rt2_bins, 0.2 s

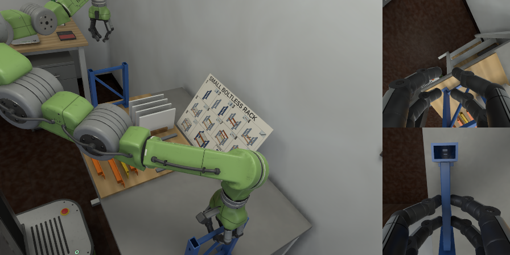R 486 -626 223, 0 0 -100, 0 100 0, 5, tips 18 -11 146, 18 11 146, -18 11 146, -18 -11 146. L 517 412 301, 0 0 -100, 84 -55 0, 14, tips 18 15 147, 18 -15 147, -18 -14 147, -18 15 146. Base. Camera 167 -836 872, 47 59 -65, 84 -52 13

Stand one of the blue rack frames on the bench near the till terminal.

0 128 128 128 128 128 126 255 128 109 138 128 153 144 128 153 144 128 103 144 128 128 128 128 128 128 226 128 128 128 128 128 128 128 128 128 128 128 128 128 128 128
